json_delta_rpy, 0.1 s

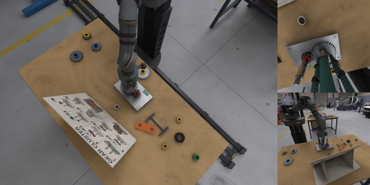R 500 383 57, 0 0 -100, 48 -88 0, 42. Base. Camera 721 664 953, -24 -22 -94, -74 68 3

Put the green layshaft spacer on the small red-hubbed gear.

{"arm": {"position": {"x": 0.1, "y": 0.1, "z": 6.6}}}
